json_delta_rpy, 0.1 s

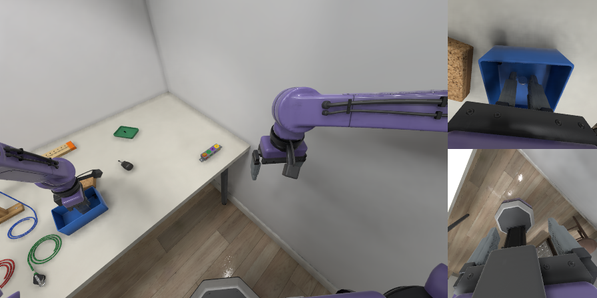R 392 -162 1037, 0 0 -100, 0 -100 0, 94. L 446 488 801, -7 10 -99, -85 -53 0, 24. Base. Camera 129 -6 1442, 66 -5 -75, -8 -100 0

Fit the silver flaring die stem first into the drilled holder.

{"left": {"position": {"x": 0.8, "y": -1.6, "z": -1.2}, "rotation": {"roll": 0.3, "pitch": -0.2, "yaw": 0.2}}}
